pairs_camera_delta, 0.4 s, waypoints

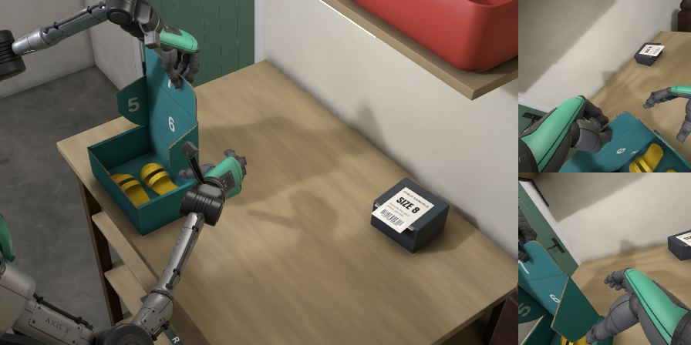R -108 -16 1512, -46 -14 88, 85 -36 39, 92, tips 15 -7 125, 21 100 125, 4 100 125, -12 101 122, -28 100 105. L -157 -184 1489, -4 74 67, -89 28 -36, 0, tips 15 -39 124, 21 -52 125, 4 -50 125, -13 -48 122, -27 -49 109. Base. Camera 1978, 0 -73 -68

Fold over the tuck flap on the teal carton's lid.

R: position x=-1 y=-2 z=-7 rotation rx=-2.1 ry=-1.6 rz=-4.5 thumb thumb_x=+0 thumb_y=+0 thumb_z=+0 index index_x=+0 index_y=+1 index_z=+0 middle middle_x=+0 middle_y=+0 middle_z=+0 ring ring_x=+0 ring_y=+0 ring_z=+0 little little_x=+0 little_y=+0 little_z=+0 | L: position x=-2 y=+5 z=+0 rotation rx=+2.2 ry=+1.9 rz=-4.1 thumb thumb_x=+0 thumb_y=-19 thumb_z=-8 index index_x=-1 index_y=+8 index_z=-4 middle middle_x=+1 middle_y=+6 middle_z=-4 ring ring_x=+1 ring_y=+3 ring_z=-1 little little_x=+0 little_y=-1 little_z=+0
